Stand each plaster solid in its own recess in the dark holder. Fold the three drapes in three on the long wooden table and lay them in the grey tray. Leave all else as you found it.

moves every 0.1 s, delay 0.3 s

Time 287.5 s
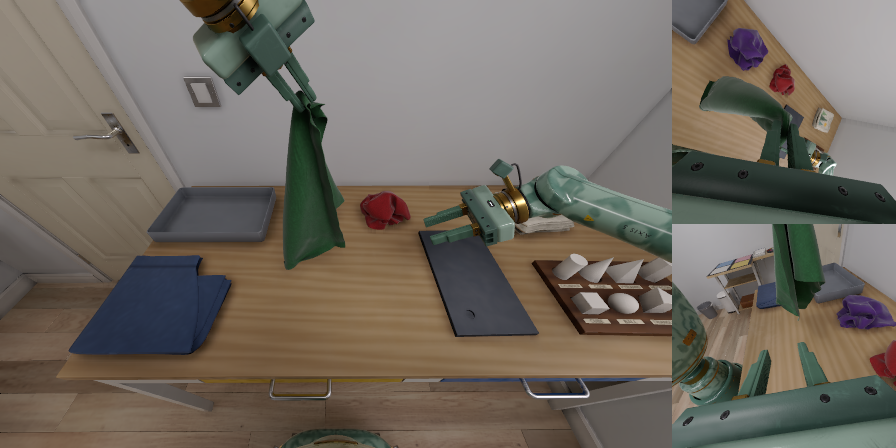C546 R548587330411545500500500600038e628553266 L490527340539579548574442534011e403496283 E500546

L500499500
hold
hold
hold
hold
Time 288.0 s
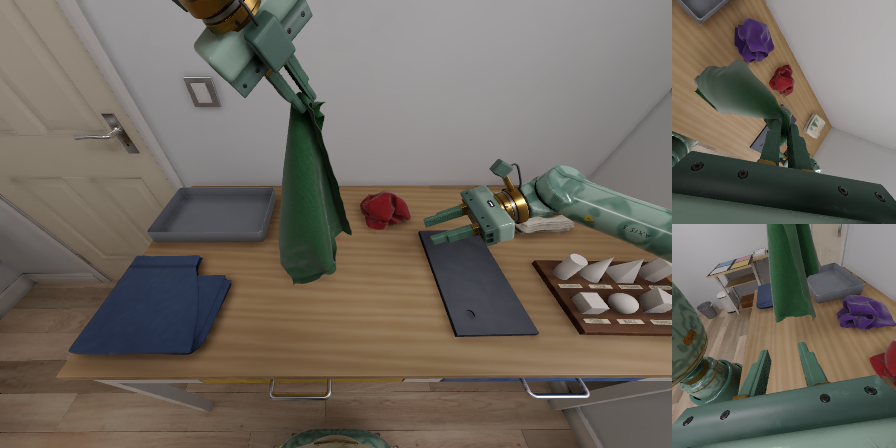C546 R548587330411545500500500600038e628553266 L490527339539579548568440542011e403495283 E500546

hold
hold
hold
hold
hold
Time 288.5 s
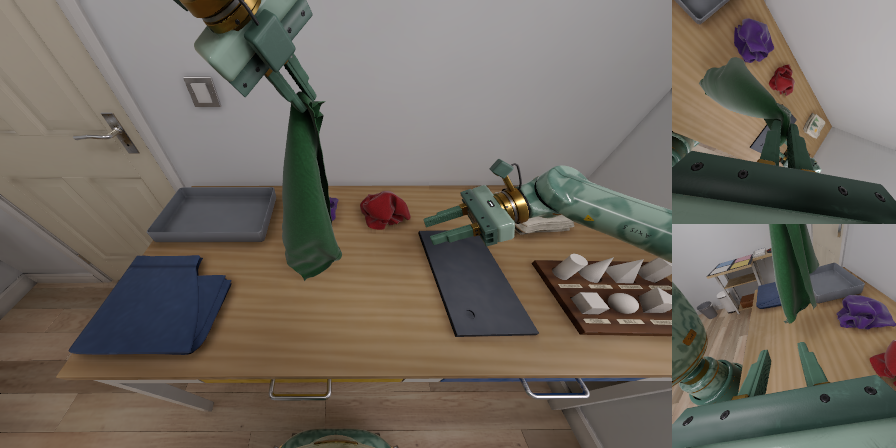C546 R548587330411545500500500600038e628553266 L490527339539579548569440542011e403495283 E500546

hold
hold
hold
hold
hold
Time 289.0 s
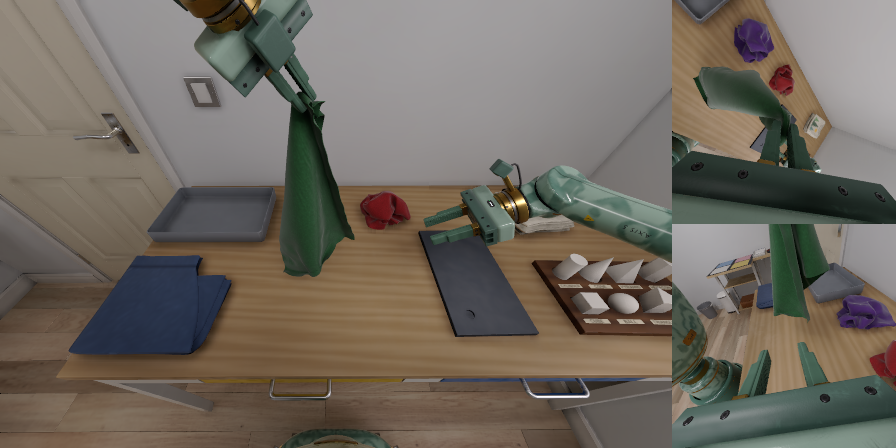C546 R548587330411545500500500600038e628553266 L490527339539579548569440542011e403495283 E500546

hold
hold
hold
hold
hold
